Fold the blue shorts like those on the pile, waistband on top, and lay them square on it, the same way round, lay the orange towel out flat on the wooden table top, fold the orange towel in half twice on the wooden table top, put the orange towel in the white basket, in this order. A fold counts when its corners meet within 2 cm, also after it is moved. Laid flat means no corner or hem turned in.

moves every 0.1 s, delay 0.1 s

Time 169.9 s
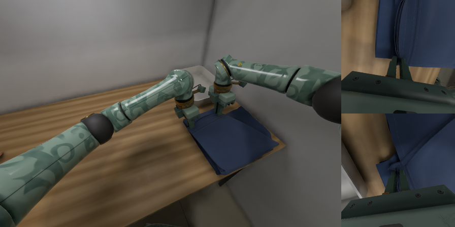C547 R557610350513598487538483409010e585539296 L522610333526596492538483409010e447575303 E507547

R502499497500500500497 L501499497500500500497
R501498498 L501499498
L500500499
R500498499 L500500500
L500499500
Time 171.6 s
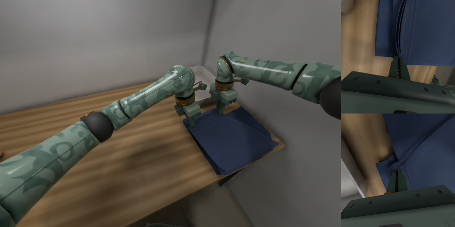C547 R557606349513598487538483409004e587536295 L522606332526596492538483409004e447574304 E507547

R500491500 L499491501
R500491501 L499491503
R499491503 L499491505
R499491506 L498492508
R499492507 L498494510
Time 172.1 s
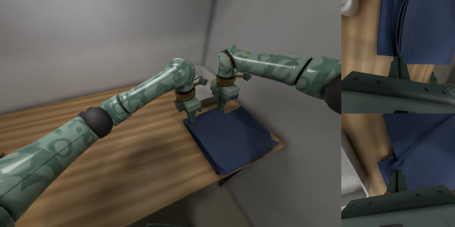C547 R557602350513598487538483409004e586534295 L522601334526596492538482409004e447570306 E507547

R500497508 L498497510
R500501509 L498501510
R500504508 L498503510
R499506506 L498504508
R500507504 L498505506
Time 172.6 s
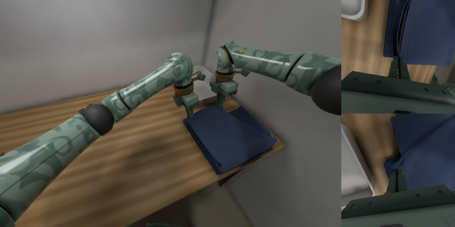C547 R557601354513598487538483409004e581534297 L521600339526596492538482409004e448568306 E507547

R499507502 L498507504
R499507501 L499507502
R500507501 L499507502
R500507500 L499507501
R500506500 L500507501
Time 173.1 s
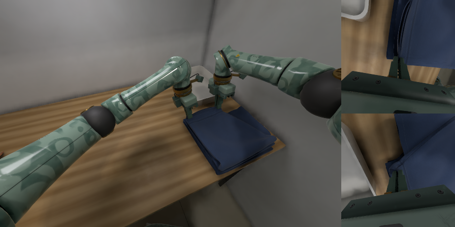C547 R556604356513598487538483409004e578537298 L520604342526596492538482409004e449570306 E507547

R500505500 L500506500
R500504500 L500505499
L499503499
R500500499
R500500499
